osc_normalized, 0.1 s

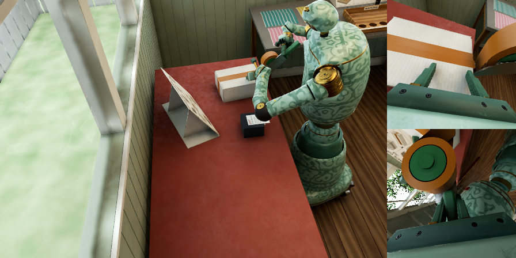R 234 -259 193, 14 94 -32, -58 -19 -79, 22. L 409 -155 120, 23 -73 -64, -95 -31 0, 72. Base. Camera 398 1533 1353, 18 -70 -70, -98 -14 -11

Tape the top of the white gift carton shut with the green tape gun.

[0.000, 0.000, -0.011, 0.000, 0.000, 0.000, 0.78, 0.000, 0.000, 0.000, 0.000, 0.000, 0.000, -0.30, 0.000, 0.000, 0.000]
